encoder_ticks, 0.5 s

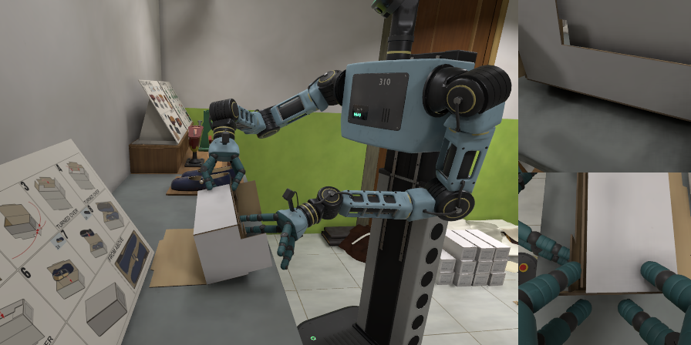R joints 47 39 -49 99 73 -76 61, 515 -95 120, 17 48 -86, 96 -29 3, 46, tips 19 -25 131, 19 37 130, -19 20 130, -19 -20 130. L joints -19 -7 -29 103 -71 -33 151, 486 57 27, 95 5 -32, 5 -100 0, 112, tips 19 94 113, 19 -95 113, -19 -94 113, -19 95 113. Torso joints 682. Base. Camera 782 651 381, -43 -86 -26, -90 43 4
2584,2495,1491,3179,2879,1180,2738,46,19,-25,131,19,37,130,-19,20,130,-19,-20,130,1836,1964,1719,3216,1236,1667,3766,112,19,94,113,19,-95,113,-19,-94,113,-19,95,113,682,0,0,2048

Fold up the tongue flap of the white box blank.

2638,2425,1505,3007,3013,1063,2705,40,19,-24,131,19,32,130,-19,24,130,-19,-24,131,1837,1962,1719,3215,1238,1666,3763,112,19,93,114,19,-95,113,-19,-95,112,-19,95,112,682,0,0,2048
